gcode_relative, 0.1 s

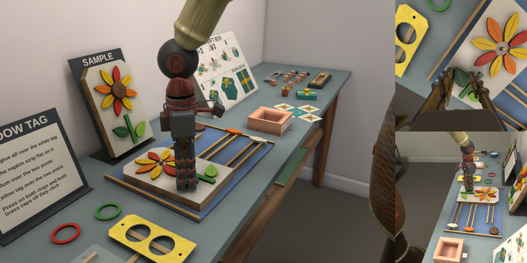R 509 392 55, -1 -1 -100, 74 -67 0, 39. Camera 68 814 465, 62 -66 -43, -74 -68 -3

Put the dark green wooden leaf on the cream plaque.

G91 G1 X-0.2 Y1.0 Z4.3 A0.0 B0.0 C0.0 S48.5
